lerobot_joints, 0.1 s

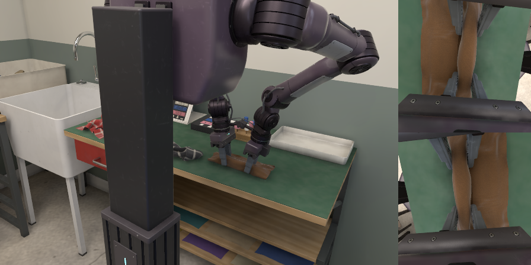R joints 75 23 -122 91 -41 -10 63, 397 -41 841, 0 21 -98, 100 3 1, 26. L joints 73 27 -120 93 -42 -13 64, 394 57 840, 2 -21 -98, -100 -4 -1, 26. Torso joints 874. Base. Camera -565 -488 1404, 76 53 -38, 58 -81 2
{"right_j1.pos": 74.9, "right_j2.pos": 22.6, "right_j3.pos": -122.0, "right_j4.pos": 91.3, "right_j5.pos": -40.8, "right_j6.pos": -10.3, "right_j7.pos": 63.5, "right_grip.pos": 24, "left_j1.pos": 73.0, "left_j2.pos": 26.5, "left_j3.pos": -119.6, "left_j4.pos": 93.3, "left_j5.pos": -41.7, "left_j6.pos": -12.8, "left_j7.pos": 64.1, "left_grip.pos": 24, "t1.pos": 874.4, "forward.pos": 0.0, "left.pos": 0.0, "turn_left.pos": 0.0}

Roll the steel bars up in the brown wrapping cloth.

{"right_j1.pos": 74.8, "right_j2.pos": 22.5, "right_j3.pos": -122.1, "right_j4.pos": 91.2, "right_j5.pos": -41.0, "right_j6.pos": -9.9, "right_j7.pos": 63.4, "right_grip.pos": 15, "left_j1.pos": 72.7, "left_j2.pos": 26.5, "left_j3.pos": -119.6, "left_j4.pos": 93.1, "left_j5.pos": -41.6, "left_j6.pos": -12.7, "left_j7.pos": 64.3, "left_grip.pos": 15, "t1.pos": 873.9, "forward.pos": 0.0, "left.pos": -0.1, "turn_left.pos": 0.0}
